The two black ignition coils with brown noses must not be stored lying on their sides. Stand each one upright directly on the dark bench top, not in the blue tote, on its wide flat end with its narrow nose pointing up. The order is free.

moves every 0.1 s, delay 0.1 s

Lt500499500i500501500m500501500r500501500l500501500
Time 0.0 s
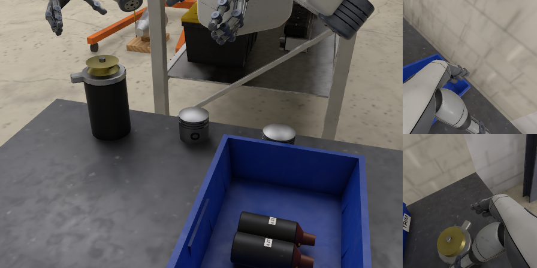C533 R426585509556559442424510436096t515488623i521606624m504606625r487607622l472604602e440598602 L496556424429551451438489578096t515512623i521394624m504394625r487393622l472396602e569565457

L503506498t500489501i500512501m500512500r500512500l500509505
L507514494t500488501i500514501r500512500l500508504
L512524490499504498500t500486501i500513500m500512500r500512500
L516533486499508496500t500498500i500501500m500501500r500507500l501506502
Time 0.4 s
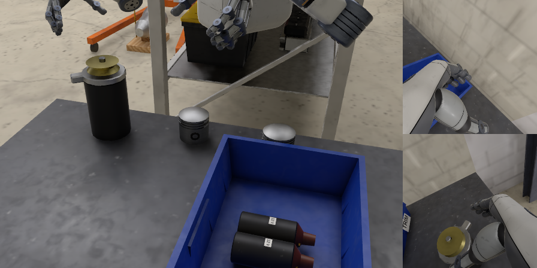C533 R426585509557559442424510436096t515488623i521606624m504606625r487607622l472604602e440598602 L498559422429552452439489579080t515501624i521408625m504405625r487405622l472405607e570570459

L519539483498511494500t500486501i500506501m500504500r500507500l500505502e518550539
L521541482497513492500t500495500i500504500m500505500e521541545
L523541482496515491500i500503500m500505500e520531545
L521539483496515491500t500499500m500501500e517519538
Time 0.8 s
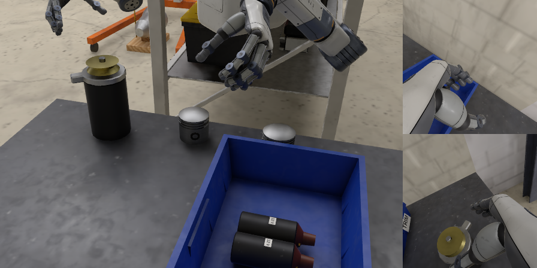C533 R426585509557559442424510436096t515488623i521606624m504606625r487607622l472604602e440597602 L506576416427558463453497588064t515491625i521414626m504411625r488413622l473411609e577590474

L520538484496515490500t501480498i500509500m500506500e515509530
L518535485496515491500t500499500i500500499m500501500e514501522
L518535484496515491500t500507500i500498500m500501500
L517534484496515491500
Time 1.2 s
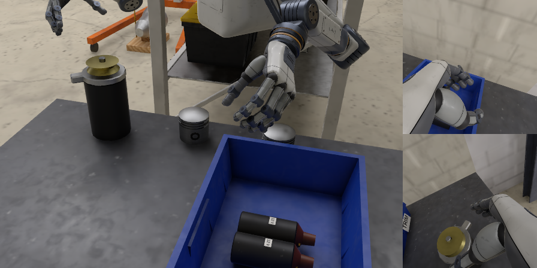C533 R426585509557559442424510436096t515488623i521606624m504606625r487607622l472604602e440598602 L515593409429566477476507597054t515484625i521416625m504414625r488413622l472411609e583595488

L517534484496515491500i500499500
L518535484496516490500
L519537484496515490500
L519539484496515491500
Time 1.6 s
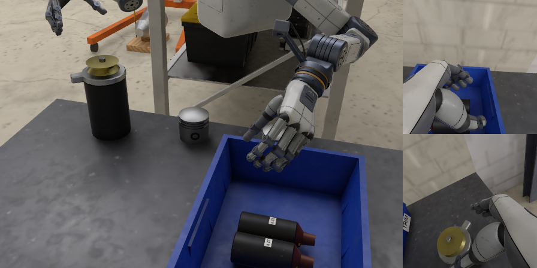C533 R426585509556559442424510436096t515488623i521606624m504606625r487607622l472604602e439598602 L523608403435575490500514599064t515493625i521414625m504414625r488413622l472411609e588591489

L517540485496514492500
L515541486496513492500
L510536490497509494500
L506530494498506496500
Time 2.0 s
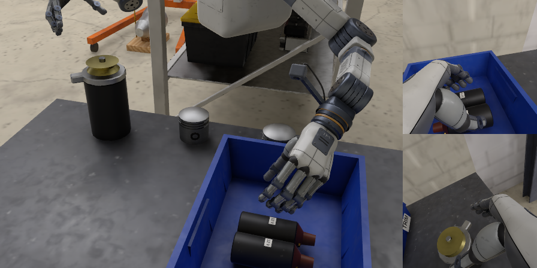C533 R426585509556559442424510436096t515488623i521606624m504606625r487607622l472604602e439598602 L530626397443582499522517596064t515493625i521414625m504414625r488413622l472411609e585590485

L503519498e495503497
L501508500e500499499
L500501500500500499500e501499500
hold
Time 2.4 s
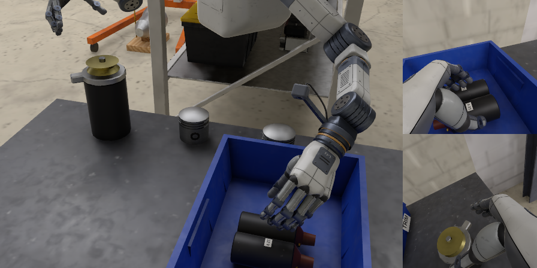C533 R426585509556559442424510436096t515488623i521606624m504606625r487607622l472604602e440598602 L531633396444583500526517595064t515493625i521414625m504414625r488413622l472411609e582592483

hold
L500502502
L500507505
L500512507
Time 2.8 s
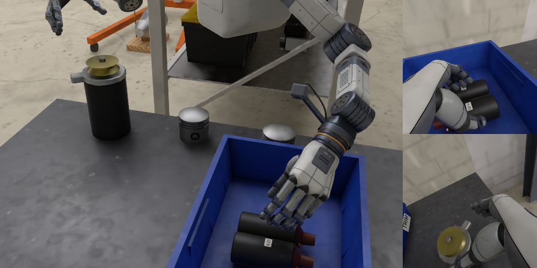C533 R426585509557559442424510436096t515488623i521606624m504606625r487607622l472604602e439598602 L531634397445583500526517595064t515493625i521414625m504414625r488413622l472411609e582592483

L499515506
L499517504
L500518502
L500518501
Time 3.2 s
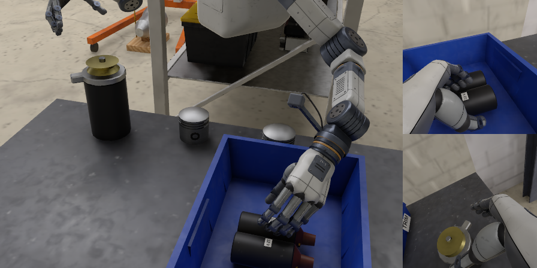C533 R426585509556559442424510436096t515488623i521606624m504606625r487607622l472604602e439598602 L531640399445583500526517595064t515493625i521414625m504414625r488413622l472411609e581595485

L500518501
L501519503
L501521505i500501500m500500499l500499500
L501519506t500497500i500502500m500502500
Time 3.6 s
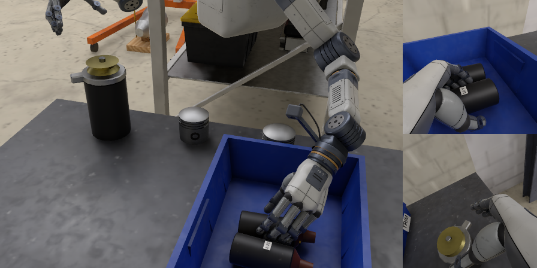C533 R426585510556559442424510436096t515488623i521606624m504606625r487607622l472604602e439598602 L531646399445583499526519595065t515493625i521414625m505412625r488412621l473410609e578599485

L501513506t500484499i500509500m499504500r500502500
L501510504t501471496i499517499m500507500r500504500l500501500
L500505500t502470493i499519498m500508499r500505500
L499501497t500511500i500498500m500499500r500501500l499502500
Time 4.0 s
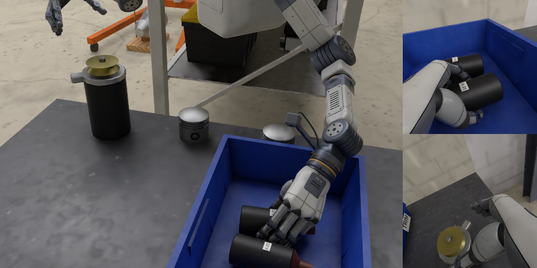C533 R426585509557559442424510436096t515488623i521606624m504606625r487607622l472604602e439598602 L531651401445583500526518595047t516480624i521418625m504419625r488416622l473411609e577601487

L499500496500500500500t499513500l499503500
L499500497t499513500i500497500m500496501l499503499
Ll499499498
Lt499496500i500505500m500505500r500505500l499499498
